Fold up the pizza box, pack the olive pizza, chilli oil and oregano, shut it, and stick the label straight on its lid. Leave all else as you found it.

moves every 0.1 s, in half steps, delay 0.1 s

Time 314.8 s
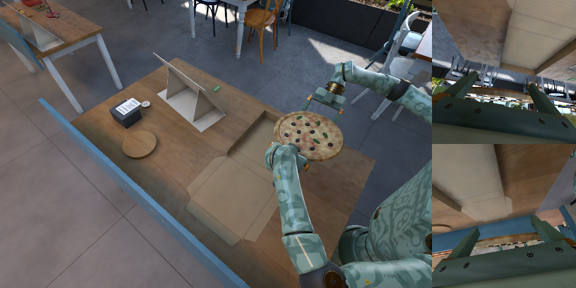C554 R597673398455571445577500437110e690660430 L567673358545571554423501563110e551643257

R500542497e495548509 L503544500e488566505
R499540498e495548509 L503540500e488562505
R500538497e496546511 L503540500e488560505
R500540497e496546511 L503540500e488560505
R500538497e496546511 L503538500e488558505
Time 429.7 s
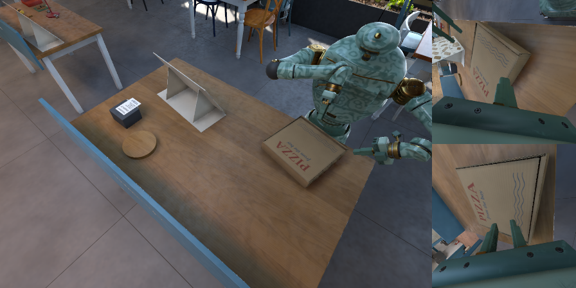C554 R617696429480580444559556558026e567675491 L656705385440570540553572455000e755690380

R419496549481474487500e453618628 L590480483485496489500
R420494551481474487500e473616634 L591480484485496489500
R417494550481476490500 L590480483485496489500
R425494547482478491500 L585480484485496489500
R452496530488486495500 L554488489
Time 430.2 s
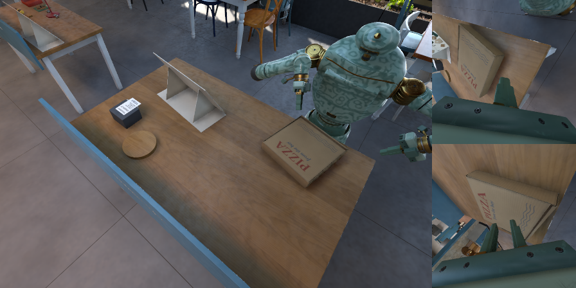C554 R595694442503570428551560561026e561702527 L681699380446580526562559448000e774681389

R482498510 L519496497
L503502497500500497500
hold
hold
hold
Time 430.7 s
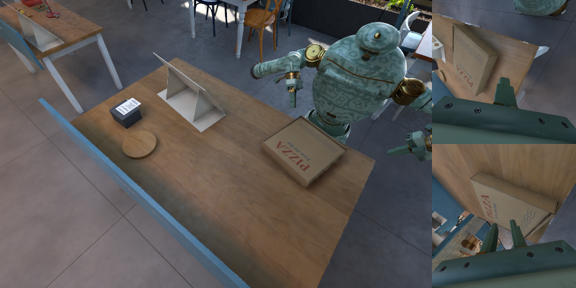C554 R592694444505568427550562561026e561704530 L683699380447581525563557448000e775680390

R501500502e494478518
Re487450537
R500500503e487438544
Re492440540
Re494442536
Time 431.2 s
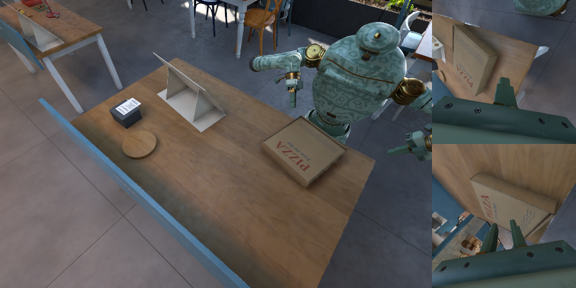C554 R592694444505568427550562561026e559695537 L683699380447581525563557448000e775680389

Re497444531
R498500501502500499500e499446527
Re500448526
R500498503e502456522
Re504458517
